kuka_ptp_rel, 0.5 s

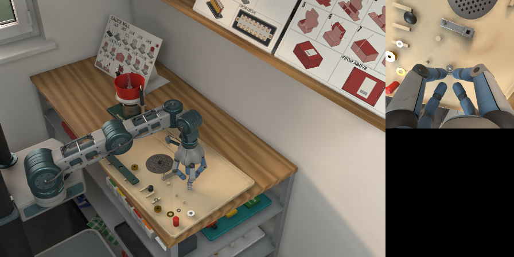R joints 110 -97 69 20 63 90 -51, 481 -332 79, 0 0 -100, 91 -42 0, 25, tips 0 -22 157, 22 0 157, 0 22 158, -22 0 157. Torso joints 593. Base. Camera -220 -1282 1263, 47 62 -63, 80 -60 1

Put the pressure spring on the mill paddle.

PTP_REL {A1 0.98, A2 -1.02, A3 8.63, A4 -8.06, A5 0.28, A6 -0.18, A7 0.09}
GRIP(29.7)
SET_thumb({thumb_x 0.0, thumb_y -2.8, thumb_z -0.1})
SET_index({index_x 3.4, index_y 0.0, index_z -0.5})
SET_middle({middle_x 0.0, middle_y 1.9, middle_z 0.0})
SET_ring({ring_x -3.2, ring_y 0.0, ring_z -0.3})
